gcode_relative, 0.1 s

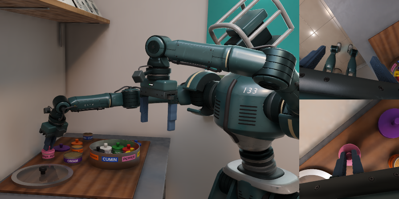R 535 -638 928, 15 -36 -92, -93 -38 0, 14. L 460 4 1154, 0 0 -100, 0 -100 0, 110. Base. Camera 1039 723 1361, -60 -78 -15, -80 61 3

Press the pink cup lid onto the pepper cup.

T1 G91 G1 X0.1 Y-1.0 Z-2.9 A1.3 B0.5 C0.0 S0.2
